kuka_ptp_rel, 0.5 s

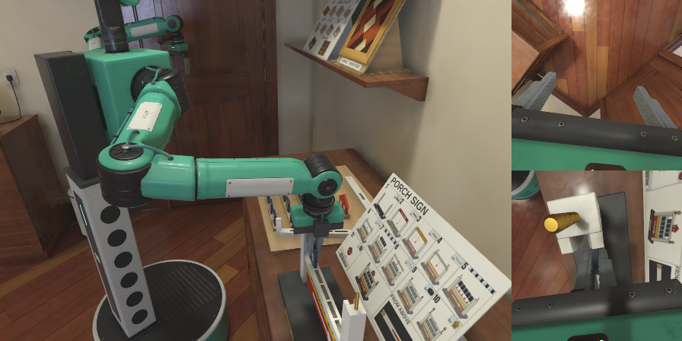R joints 101 133 -107 102 -91 82 -86, 141 -730 178, 8 11 -99, 82 -57 0, 7. L joints 128 69 -111 114 108 -98 44, 477 375 434, 0 0 -100, 0 100 0, 110. Torso joints 671. Base. Camera -369 -1130 705, 58 68 -44, 74 -67 -5

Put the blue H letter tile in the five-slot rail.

R: PTP_REL {A1 0.15, A2 -0.19, A3 -1.26, A4 -0.34, A5 -0.25, A6 -1.12, A7 -0.11}
R: GRIP(0.4)
